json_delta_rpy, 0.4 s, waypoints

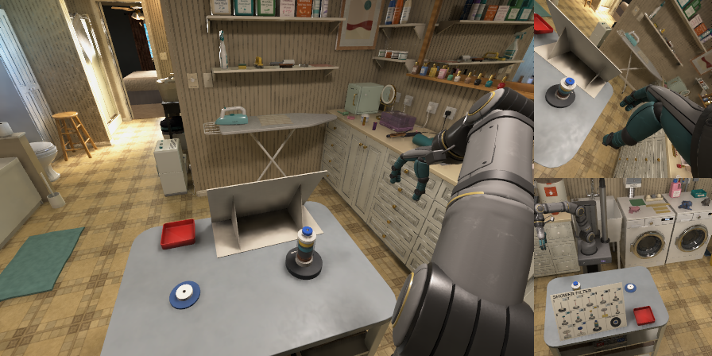R 393 -259 1249, 0 0 -100, 100 -3 0, 58, tips 13 6 105, 18 75 106, 3 77 105. Base. Camera 27 138 1537, 84 -19 -51, -22 -98 0

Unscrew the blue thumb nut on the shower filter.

{"arm": {"position": {"x": 100.2, "y": 109.5, "z": -90.1}, "rotation": {"roll": 0.0, "pitch": 0.2, "yaw": -6.7}, "grip": 0.70, "thumb": {"thumb_x": 0.1, "thumb_y": -1.5, "thumb_z": -0.1}, "index": {"index_x": 0.0, "index_y": -1.8, "index_z": -0.6}, "middle": {"middle_x": 0.0, "middle_y": -2.5, "middle_z": 0.0}}}
